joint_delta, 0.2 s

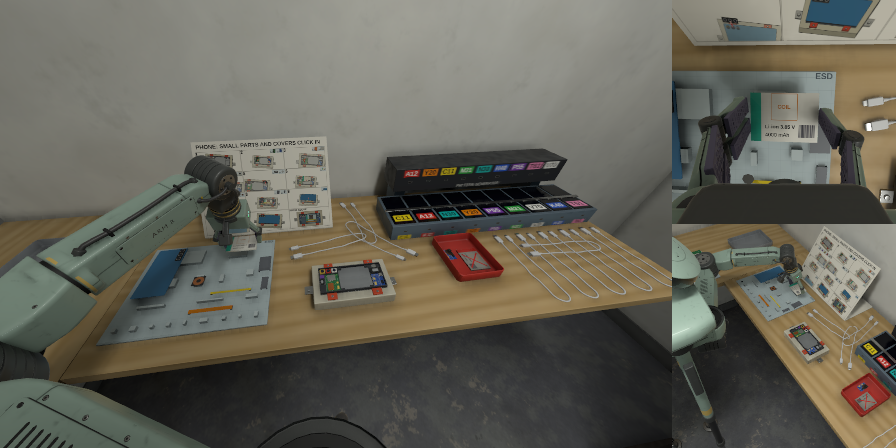R joints -73 100 81 104 -88 -81 -32, 766 182 76, 34 6 -94, 1 -100 -6, 80. Torso joints 596. Base. Camera 241 -12 518, 78 -11 -62, -14 -99 0

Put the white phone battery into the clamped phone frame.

R506518495567495492425494
